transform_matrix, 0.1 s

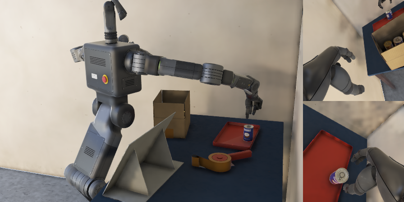R 551 -469 920, -5 4 -100, 96 27 -4, 64, tips 15 7 124, 24 86 125, 6 87 126, -10 40 66, -22 39 59. L 418 246 1113, 13 -12 -98, -69 70 -17, 75, tips 15 -2 124, 24 -92 125, 6 -91 125, -10 -40 66, -21 -39 59. Base. Camera -1048 -1508 1592, 62 72 -30, 75 -66 -4
right matrix: -0.271 0.961 -0.052 0.551 0.961 0.274 0.041 -0.469 0.053 -0.039 -0.998 0.920; gripper: 0.064; thumb: 0.015 0.007 0.124; index: 0.024 0.086 0.125; middle: 0.006 0.087 0.126; ring: -0.010 0.040 0.066; little: -0.022 0.039 0.059
left matrix: -0.710 -0.693 0.125 0.418 -0.704 0.700 -0.121 0.246 -0.004 -0.174 -0.985 1.113; gripper: 0.075; thumb: 0.015 -0.002 0.124; index: 0.024 -0.092 0.125; middle: 0.006 -0.091 0.125; ring: -0.010 -0.040 0.066; little: -0.021 -0.039 0.059
base: 0.000 0.000 0.000

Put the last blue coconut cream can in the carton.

right matrix: -0.270 0.962 -0.047 0.551 0.962 0.272 0.038 -0.468 0.049 -0.035 -0.998 0.903; index: 0.024 0.087 0.125
left matrix: -0.710 -0.693 0.126 0.419 -0.704 0.700 -0.122 0.245 -0.004 -0.175 -0.985 1.114; index: 0.023 -0.092 0.125; ring: -0.010 -0.040 0.067
